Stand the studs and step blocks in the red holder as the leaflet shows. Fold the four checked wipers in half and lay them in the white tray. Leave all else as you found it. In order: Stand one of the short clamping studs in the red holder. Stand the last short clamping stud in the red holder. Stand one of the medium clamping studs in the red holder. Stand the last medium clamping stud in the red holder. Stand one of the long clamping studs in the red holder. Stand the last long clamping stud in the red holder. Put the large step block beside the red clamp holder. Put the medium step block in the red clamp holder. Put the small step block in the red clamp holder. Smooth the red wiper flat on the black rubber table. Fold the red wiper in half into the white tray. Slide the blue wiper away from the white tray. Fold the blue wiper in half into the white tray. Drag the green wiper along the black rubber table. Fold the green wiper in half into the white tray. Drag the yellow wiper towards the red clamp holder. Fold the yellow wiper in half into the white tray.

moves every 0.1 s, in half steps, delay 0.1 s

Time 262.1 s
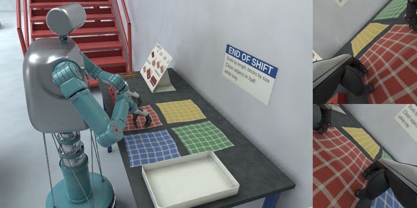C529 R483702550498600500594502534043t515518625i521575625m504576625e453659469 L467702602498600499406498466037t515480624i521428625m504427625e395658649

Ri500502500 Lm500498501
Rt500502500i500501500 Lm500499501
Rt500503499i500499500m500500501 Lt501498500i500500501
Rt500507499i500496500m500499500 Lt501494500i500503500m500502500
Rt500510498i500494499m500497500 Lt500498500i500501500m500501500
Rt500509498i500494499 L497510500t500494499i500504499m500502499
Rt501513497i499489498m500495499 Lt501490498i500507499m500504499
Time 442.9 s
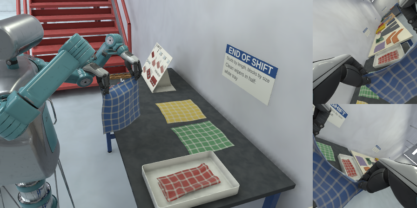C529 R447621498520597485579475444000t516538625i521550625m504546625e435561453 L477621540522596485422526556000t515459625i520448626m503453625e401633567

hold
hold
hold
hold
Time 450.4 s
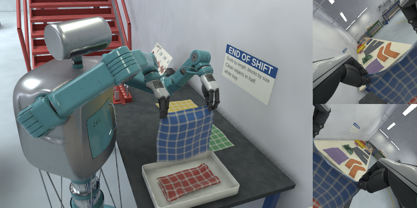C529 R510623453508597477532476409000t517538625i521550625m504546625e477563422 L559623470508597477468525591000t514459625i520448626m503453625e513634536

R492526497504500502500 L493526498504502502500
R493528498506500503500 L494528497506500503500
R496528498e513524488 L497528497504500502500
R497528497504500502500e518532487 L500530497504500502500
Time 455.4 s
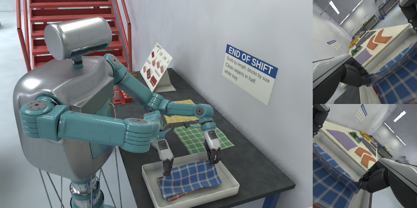C529 R515681435506598482532481407000t517538625i521550625m504546625e488611403 L565681452507598482468519593000t514459625i520448626m503453625e501653526

R495528518496500498500e495532524 L495528518496500498500
R495528515496500498500e495526524 L495528515
R495528513e495524518 L495528513497500500500
R497526511499500499500e494524514 L497526511499500499500
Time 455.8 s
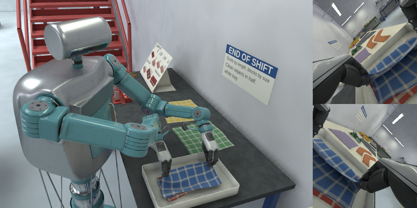C529 R514687439507597479532478408000t517538625i521550625m504546625e487619408 L563687456507598479468522592000t514459625i520448626m503453625e498656530

R498526510e494524514 L497526511499500499500
R497524508e494524514 L498524510
R497522508e494520511 L498522507
R497518506499500499500e494518508 L497520506
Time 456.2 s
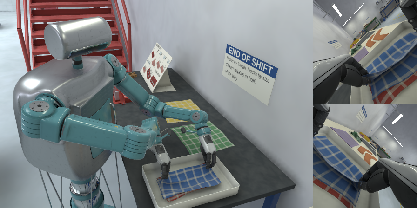C529 R514692441508597478531477408000t517538625i521550625m504546625e485624411 L563692458508597478468524592000t514459625i520448626m503453625e496658531

R498514504e495514507 L498514504
R499510501e496510504 L500508503499500499500
hold
L500502500
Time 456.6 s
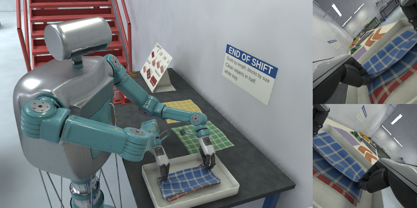C529 R513695442509597477531476408000t517538625i521550625m504546625e484627413 L563695459508597477468524592000t514459625i520448626m503453625e494659532

hold
hold
R500500500499500501500
hold
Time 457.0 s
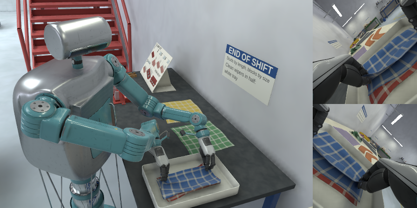C529 R513695442508597477531476408000t517538625i521550625m504546625e484627413 L563696459508597477468524592000t514459625i520448626m503453625e494659532

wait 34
Rt500517494i499489496m500497498 Lt502484494i500512496m501504498
Rt499510496i500496498m500503499 Lt502492497i500506498m501498499
Rt499502499i500505500m500509500 Lt501501499i500498499m501492500
Rt499498500i500506500m500510501 Lt500504499i499494500m501490500
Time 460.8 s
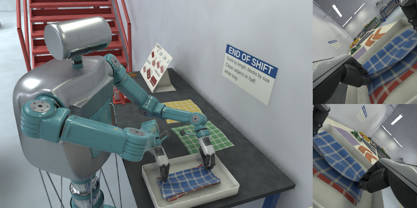C529 R513695442508597477532476408000t517538625i521551626m504546625e484627413 L563695459508597477468524592000t515459625i522448626m503453625e494659532

Rt498497500i500505499m500510501 Li500494499m500491500
Rt499497500i500504499m500505500 Lt500504500i500495499
Ri500501500m500501500 Lt500501500i500499499m500499500
Li500500501
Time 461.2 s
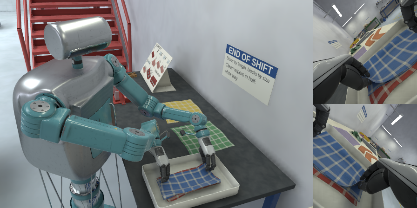C529 R513695442508597477532476408006t515537624i521557625m504558625e484627413 L563695459508597477468524592005t515463624i521443625m504442625e494659532

Rt500498500i500502500m500502500 Lt500502500i500499500m500499500
Ri500502500 Li500498500
Rt500496500i500504500m500504500 Lt500505500i500496500m500496500
Rm500503500
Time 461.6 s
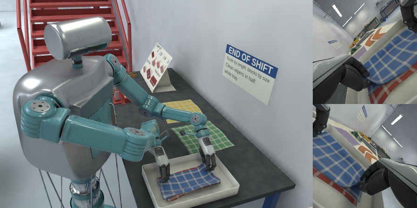C529 R513695442508597477532476408010t515535624i521559625m504559625e484627413 L563695459508597477468524592009t515465624i521441625m504441625e494659532

hold
Ri500501500
Rt500497500i500503500m500503500 Lt500502500i500497500m500497500
hold
hold
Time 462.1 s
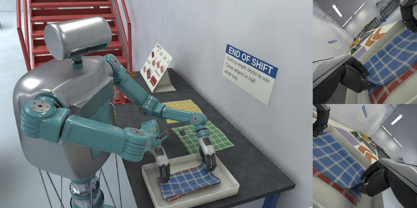C529 R513695442508597477532476408017t515531624i521562625m504563625e484627413 L563695459508597477468524592017t515469624i521437625m504437625e494659532

hold
Rt501497500i500503500m500503500 Lt500503500i500498500m500497500
R500498500 Li500498500
Rm500502500 Li500498500
hold
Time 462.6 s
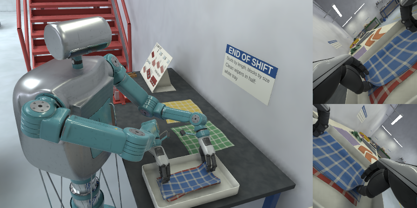C529 R513695442508597477532476408024t515527624i521566625m504567625e484627413 L563695459508597477468524592023t514472624i521434625m504434625e494659532

Rt500497500i500503500m500503500 L500498500t501503500i500497500m500497500
hold
Rt500498500m500502500
hold
Rt500497500i500502500m500502500 Lt500503500i500497500m500498500
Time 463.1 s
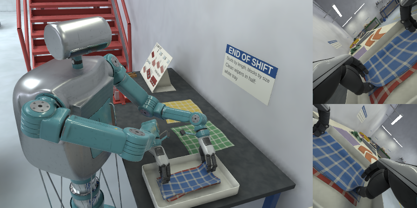C529 R513695442508597477532476408030t515525624i521569625m504569625e484627413 L563695459508597477468524592029t515475624i521431625m504430625e494659532

Ri500502500
R501496501503500500500t500496500i500504500m500504500 L499496501t500504500i500496500m500496500
R501490501 L499492501501500501500
R500484500504500502500t500496500i500504500m500504500 L499484501504500502500t500504500i500496500m500496500
R499478501506500503500e508480488 L500478500506500503500
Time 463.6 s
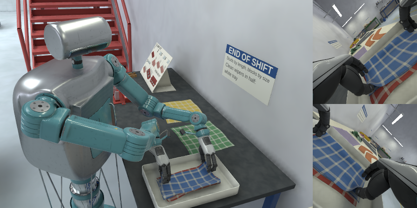C529 R513694442508597478532477408038t515521624i521573625m504573625e485626412 L562694459508597478468523592037t515479624i521427625m504427625e495658532

R499474501507500502500t500495500i500505500m500505500e509476486 L501474501507500502500t500505500i500495500m500495500
R499472501507500502500e508476485 L500472500507500502500
R500470500506500503500t500495500i500504500m500504500e506476486 L500468500508500503500t500505500i500496500m500496500
R500466500507500505500t500495500i500504500m500504500e506474483 L500466500507500505500t500505500i500496500m500496500
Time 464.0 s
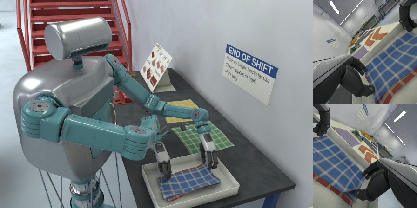C529 R513689443507598483532481407046t515517624i521578625m504578625e486622409 L562689459507598482468519593046t515483624i521422625m504422625e497657532

R500464500508500503500i500504500m500504500e506472483 L500464500507500502500t500505500i500496500m500496500
R500462500507500502500t500495500i500505500m500505500e506472483 L500462500507500502500t500505500i500495500m500495500
R501460499507500502500e505472485 L500460500508500503500
R500462497506500503500t500494500i500506500m500506500e504472483 L501462499507500505500t500506500i500495500m500495500
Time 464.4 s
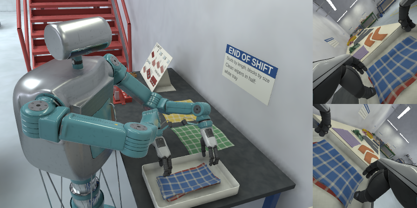C529 R513682443505599488532487406056t515512624i521582625m504582625e487617406 L562682460505599487468513594056t515489624i521418625m504417625e500653532

R501462499507500505500t500496500i500503500m500504500e502474482 L500460497507500502500t500504500
R501462499508500503500t500494500i500506500m500506500e504472483 L499462499507500502500t500507500i500494500m500494500
R500460500507500502500t500497500i500503500m500503500e502472485 L501460499507500502500t500503500i500497500m500497500
R500460500507500502500t500493500i500507500m500506500e501472486 L501462499507500505500t500506500i500494500m500494500
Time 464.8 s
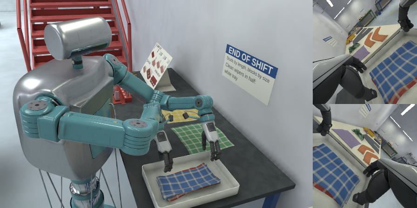C529 R513674443502600493533493406067t515506624i521588625m504588625e488611402 L562673460503600493467508594067t515494624i521412626m504412625e504649530

R500462497506500503500t500496500i500503500m500503500e499474484 L500462500507500505500t500503500i500497500m500496500
R500464497506500503500t500494500i500505500m500505500e500476489 L499464499507500502500t500506500i500495500m500494500
R501470499506500503500e500480489 L500470497506500500500
R500478500 L501478499504500502500
